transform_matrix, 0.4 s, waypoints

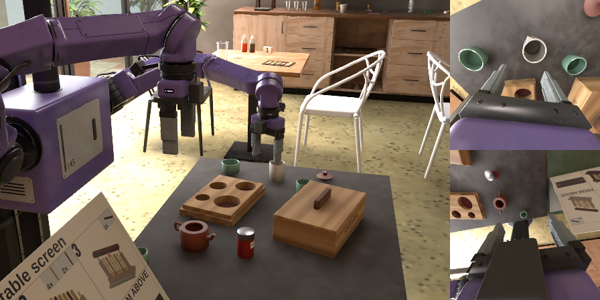R 440 -160 327, 0 0 -100, 0 -100 0, 94. L 523 396 94, 0 0 -100, 88 -47 0, 72. Base. Camera 755 -1037 657, -23 91 -36, 97 25 1
right matrix: 1.000 0.000 0.001 0.440 0.000 -1.000 0.000 -0.160 0.001 0.000 -1.000 0.327; gripper: 0.094
left matrix: 0.470 0.883 -0.003 0.523 0.883 -0.470 -0.004 0.396 -0.005 -0.001 -1.000 0.094; gripper: 0.072
base: 0.000 0.000 0.000

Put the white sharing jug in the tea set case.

right matrix: 1.000 0.000 0.000 0.440 0.000 -1.000 0.000 -0.160 0.000 0.000 -1.000 0.327
left matrix: 0.470 0.883 0.003 0.553 0.883 -0.470 -0.003 0.426 -0.001 0.004 -1.000 0.092
